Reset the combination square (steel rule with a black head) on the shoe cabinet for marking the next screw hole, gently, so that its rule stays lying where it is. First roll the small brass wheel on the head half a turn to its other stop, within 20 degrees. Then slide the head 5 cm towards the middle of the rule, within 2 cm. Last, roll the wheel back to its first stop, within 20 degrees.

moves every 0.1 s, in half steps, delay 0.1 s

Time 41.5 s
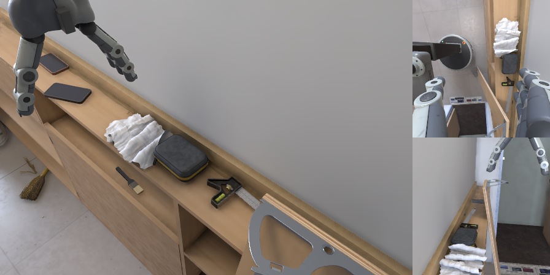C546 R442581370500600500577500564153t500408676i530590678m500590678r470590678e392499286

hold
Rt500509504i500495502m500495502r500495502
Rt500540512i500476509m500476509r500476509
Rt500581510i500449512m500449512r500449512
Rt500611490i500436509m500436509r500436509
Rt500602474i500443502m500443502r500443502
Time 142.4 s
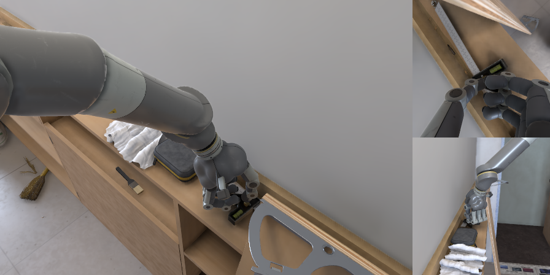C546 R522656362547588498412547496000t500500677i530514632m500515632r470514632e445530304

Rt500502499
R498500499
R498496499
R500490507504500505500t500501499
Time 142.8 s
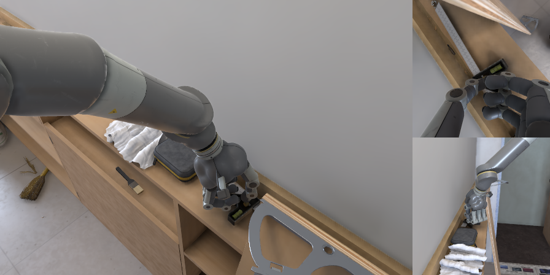C546 R522656362546589498411546496000t500501676i530514632m500515632r470514632e445530303

R500486517505502511500t500500499
R500490514503502509500t500499500
R500494507
hold
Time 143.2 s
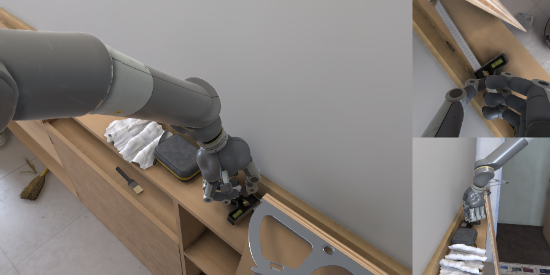C546 R522654365541591499409541498000t500501676i530514632m500515632r470514632e447530301

hold
hold
hold
hold
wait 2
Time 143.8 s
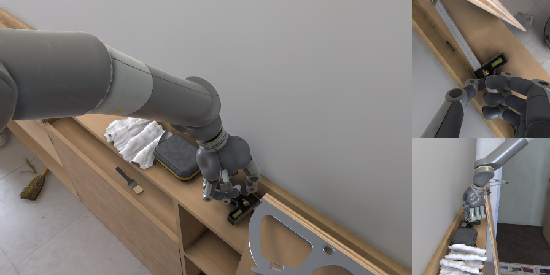C546 R521653365542591500409542498000t500501676i530514632m500515632r470514632e447530301

R499500502
hold
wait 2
R502506487486500503500
R501514477472498505500
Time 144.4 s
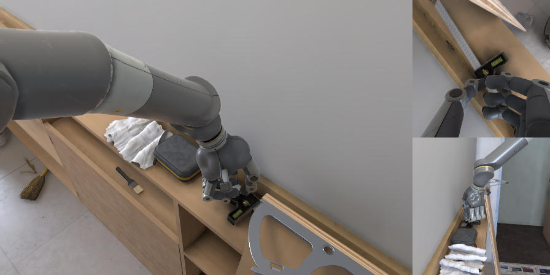C546 R521653365542591500409542498000t500501676i530514632m500515632r470514632e447530301

R499524484481500504500
R495530494
R492536494497500501500
R492546494
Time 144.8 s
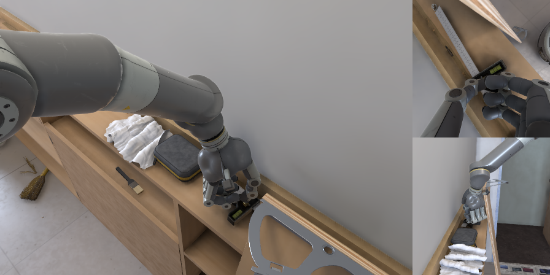C546 R521656362540591489408539493000t500500675i530514632m500515632r470514632e448534306

R492548497
R493544495
R497532498t500502502
R501518498t500502502
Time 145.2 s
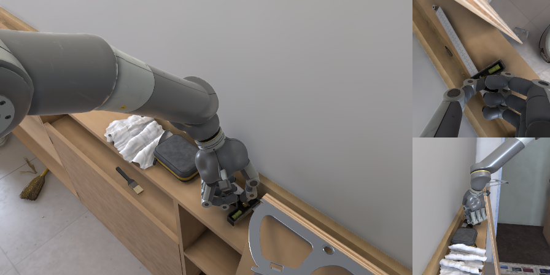C546 R521657362541590488409541492000t500498675i530514632m500515632r470514632e448534307

R503504499t500503501
R504492501503500502500t500502501
R504486508517500500500t500502501
R503484514527500496500t500501500
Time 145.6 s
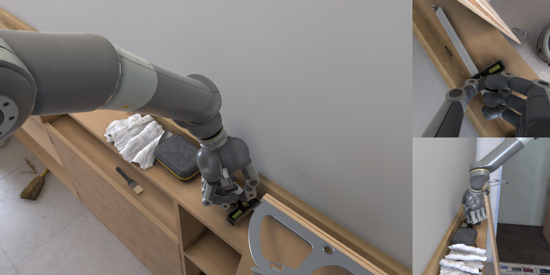C546 R521656362540591488408539492000t500500676i530514632m500515632r470514632e448534306

R500488507519500496500t500500499
R499494504t500499499
hold
hold
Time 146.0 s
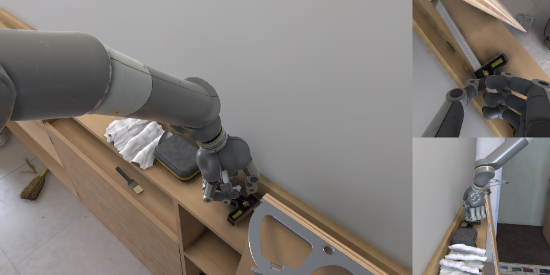C546 R521653364542591500409542497000t500501676i530514632m500515632r470514632e447530301

hold
hold
R500506486502500501500
R500512471504500501500
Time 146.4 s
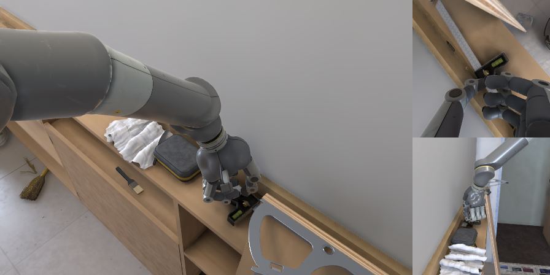C546 R521653364542591500409542497000t500500676i530514632m500515632r470514632e447530301

R501520474
R499528487504500501500
R496534495507500500500
R494542491509500501500t500500501
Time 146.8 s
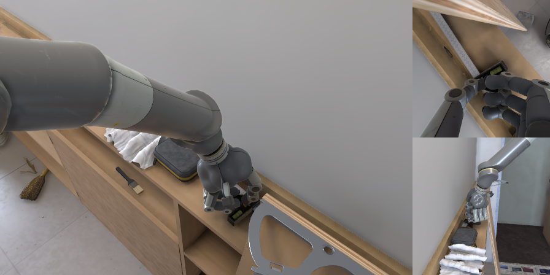C546 R522656360542591503409542499000t500500675i530514632m500515632r470514632e448530298

R497544491509502504500
R498540492508502506500t500502501
R501530496t500503501
R502516501494500505500
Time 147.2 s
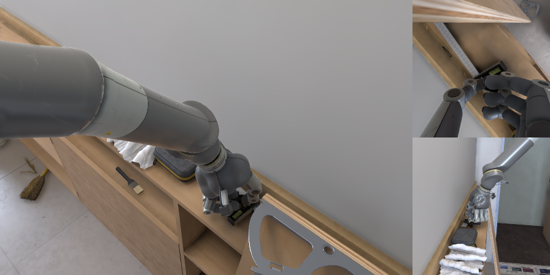C546 R522656360543590511410543503000t500498675i530514632m500515632r470514632e447528295

R503502507489500505500
R500492510491500503500t500502502
R500486517488500499500
R497484525486500500500
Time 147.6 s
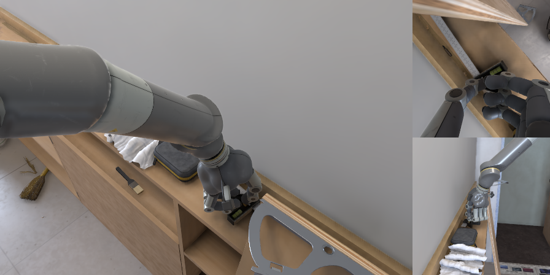C546 R522656361541591506409541501000t500501676i530514632m500515632r470514632e448529296

R496490519490500500500t500499499
hold
hold
R501498498
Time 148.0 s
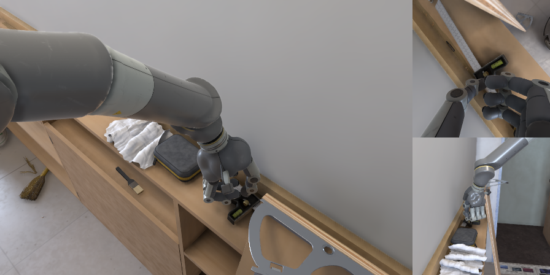C546 R522654364541591500409541498000t500501676i530514632m500515632r470514632e447530300

hold
hold
R498508489498502496500
R495514482496504492500
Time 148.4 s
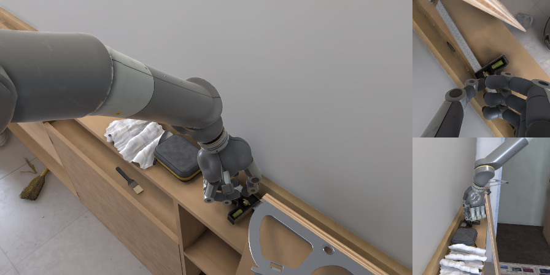C546 R522653364541591500409541498000t500500676i530514632m500515632r470514632e447530300

R496524488
R498532492499500497500
R498538489
R497548486
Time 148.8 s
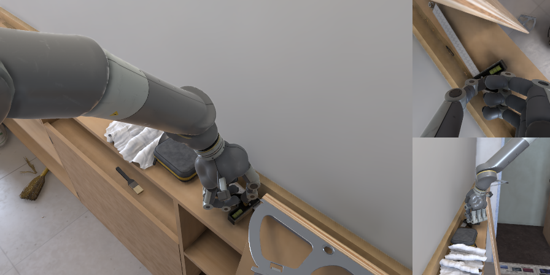C546 R522656362545589498411545498000t500500675i530514632m500515632r470514632e446530303

R500550486499500504500
R503550485501502506500t500502501
R504548483508502506500
R502546482513500506500
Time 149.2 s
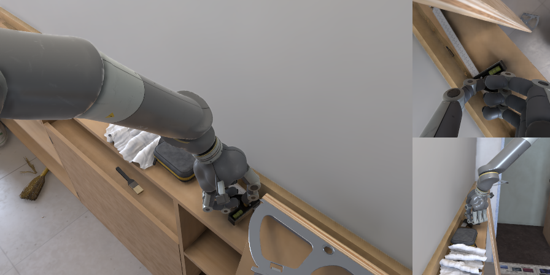C546 R522657361547588500412547499000t500498674i530514632m500515632r470514632e446530303

R501534488t500503502
R499520497
R499504504
R500492510497500505500t500503502
